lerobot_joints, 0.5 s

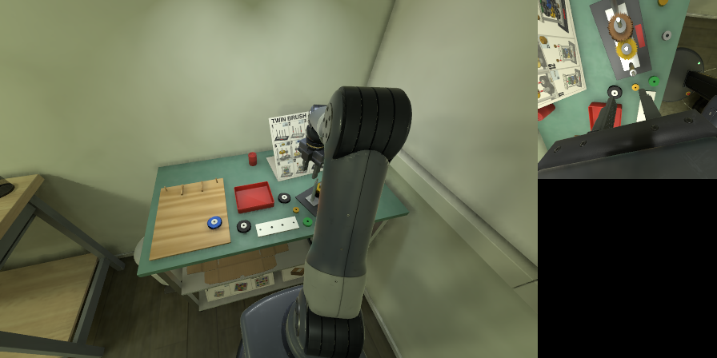R joints 21 33 79 1 68 49, 503 -169 1016, 0 1 -100, -94 -33 0, 42. Torso joints 516. Base. Head -16 46. Camera 18 131 1543, 67 -19 -72, -28 -96 0
{"j1.pos": 21.2, "j2.pos": 33.2, "j3.pos": 78.7, "j4.pos": 0.5, "j5.pos": 68.4, "j6.pos": 49.1, "grip.pos": 38, "t1.pos": 516.5, "forward.pos": 0.0, "left.pos": 0.0, "turn_left.pos": 0.0, "pan.pos": -16.0, "tilt.pos": 46.0}

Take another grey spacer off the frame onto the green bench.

{"j1.pos": 31.1, "j2.pos": 42.6, "j3.pos": 63.8, "j4.pos": 0.1, "j5.pos": 73.8, "j6.pos": 39.4, "grip.pos": 38, "t1.pos": 516.5, "forward.pos": 0.0, "left.pos": -0.1, "turn_left.pos": 0.0, "pan.pos": -16.1, "tilt.pos": 45.9}
